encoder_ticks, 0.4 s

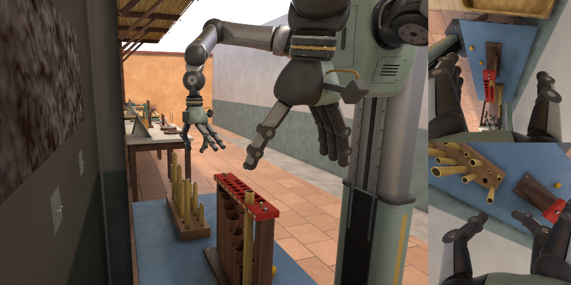R joints 107 41 -125 110 -62 4 29, 490 -225 354, 0 2 -100, -61 79 2, 40, tips 0 -29 145, 23 103 129, 0 28 147, -23 103 129. L joints 127 64 -130 109 -73 20 -47, 475 356 461, -1 -17 -99, 100 -1 -1, 126, tips 0 76 145, 23 -74 147, 0 -74 147, -23 -74 147. Torso joints 930. Base. Camera 728 721 567, -30 -93 -20, -95 31 0
3264,2510,623,3300,1340,2099,2379,40,0,-29,145,23,103,129,0,28,147,-23,103,129,3487,2777,573,3293,1218,2273,1509,126,0,76,145,23,-74,147,0,-74,147,-23,-74,147,930,0,0,2048

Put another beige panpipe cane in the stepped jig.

3250,2643,620,3236,1309,2095,2207,40,0,-29,145,23,102,129,0,28,147,-23,103,128,3487,2776,572,3294,1219,2272,1509,126,0,76,145,23,-74,147,0,-74,147,-23,-74,147,931,0,0,2048
